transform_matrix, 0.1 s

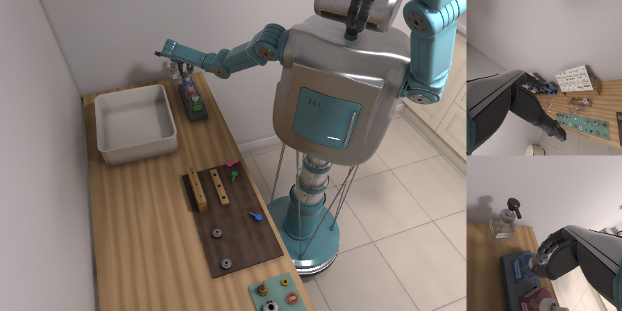R -154 -756 129, 0 -1 -100, -100 5 0, 27, tips 16 24 124, 24 66 125, 7 68 125. L 416 60 867, 19 0 -98, -98 0 -19, 96, tips 15 12 123, 21 -106 124, 4 -106 125. Base. Camera 1007 134 1133, -59 -31 -75, -47 88 0
right matrix: -0.048 -0.999 -0.003 -0.154 -0.999 0.048 -0.012 -0.756 0.012 0.002 -1.000 0.129; gripper: 0.027; thumb: 0.016 0.024 0.124; index: 0.024 0.066 0.125; middle: 0.007 0.068 0.125
left matrix: 0.001 -0.983 0.186 0.416 -1.000 -0.001 0.000 0.060 0.000 -0.186 -0.983 0.867; gripper: 0.096; thumb: 0.015 0.012 0.123; index: 0.021 -0.106 0.124; middle: 0.004 -0.106 0.125
base: 0.000 0.000 0.000

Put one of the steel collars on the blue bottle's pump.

right matrix: 0.057 -0.998 0.006 -0.154 -0.998 -0.057 -0.008 -0.756 0.008 -0.005 -1.000 0.128; gripper: 0.029; index: 0.024 0.067 0.125; middle: 0.007 0.069 0.125
left matrix: 0.001 -0.982 0.186 0.415 -1.000 -0.001 0.000 0.060 0.000 -0.186 -0.982 0.867
